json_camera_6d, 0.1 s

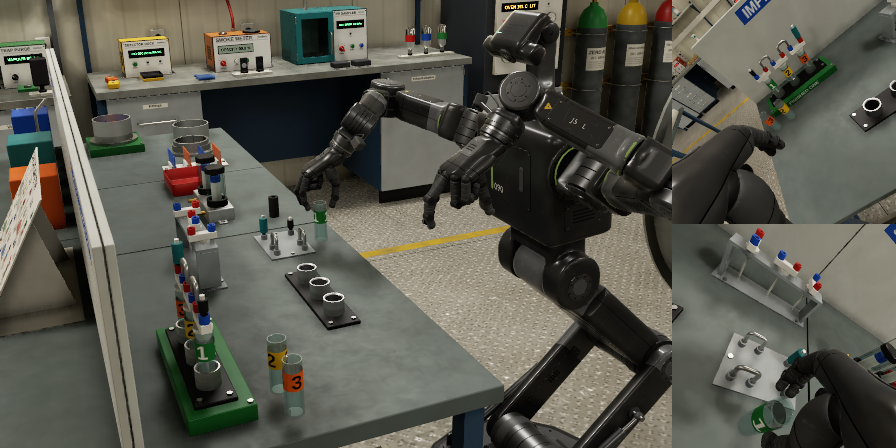R -40 -50 1830, 3 93 36, -99 7 -10, 45, tips 15 17 124, 24 77 126, 6 77 125, -10 40 66, -22 39 60. L 212 -17 1284, 3 93 36, 93 -16 33, 96, tips 15 12 123, 23 -106 124, 6 -106 125, -10 -40 66, -21 -39 59. Base. Camera 706, -3 -93 -36
{"right": {"position": [-0.040, -0.050, 1.830], "rotation": [0.117, 0.355, -0.928, -0.993, 0.067, -0.100], "gripper": 0.045, "thumb": [0.015, 0.017, 0.124], "index": [0.024, 0.077, 0.126], "middle": [0.006, 0.077, 0.125], "ring": [-0.010, 0.040, 0.066], "little": [-0.022, 0.039, 0.060]}, "left": {"position": [0.212, -0.017, 1.284], "rotation": [-0.369, -0.325, 0.871, 0.929, -0.160, 0.334], "gripper": 0.096, "thumb": [0.015, 0.012, 0.123], "index": [0.023, -0.106, 0.124], "middle": [0.006, -0.106, 0.125], "ring": [-0.010, -0.040, 0.066], "little": [-0.021, -0.039, 0.059]}, "base": [0.000, 0.000, 0.000]}

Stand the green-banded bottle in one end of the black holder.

{"right": {"position": [-0.040, -0.035, 1.835], "rotation": [0.118, 0.354, -0.928, -0.993, 0.067, -0.101], "gripper": 0.037, "thumb": [0.015, 0.020, 0.124], "index": [0.024, 0.071, 0.126], "middle": [0.006, 0.072, 0.125], "ring": [-0.010, 0.040, 0.066], "little": [-0.021, 0.039, 0.060]}, "left": {"position": [0.212, -0.017, 1.284], "rotation": [-0.369, -0.324, 0.871, 0.929, -0.162, 0.334], "gripper": 0.096, "thumb": [0.015, 0.012, 0.123], "index": [0.023, -0.106, 0.124], "middle": [0.005, -0.106, 0.125], "ring": [-0.010, -0.040, 0.066], "little": [-0.021, -0.039, 0.059]}, "base": [0.000, 0.000, 0.000]}
